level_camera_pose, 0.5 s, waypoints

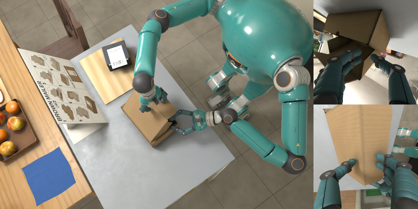R -96 1059 412, 8 99 6, 76 -10 64, 47, tips 0 -33 146, 12 31 147, -12 31 146. L -19 1138 350, -94 33 1, 9 31 -95, 20, tips 0 19 145, 12 -18 147, -12 -18 147. Base. Camera 2018, -8 93 36, 100 8 0
R476765353508599506576490564047t500500500i500500500m500500500 L495784338406533501509531405020t500500500i500500500m500500500 B500500500

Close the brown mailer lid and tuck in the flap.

R476765353509599507576489564047i500500501m500500501 L505782330417553516502531405055t500520500i500480500m500480500
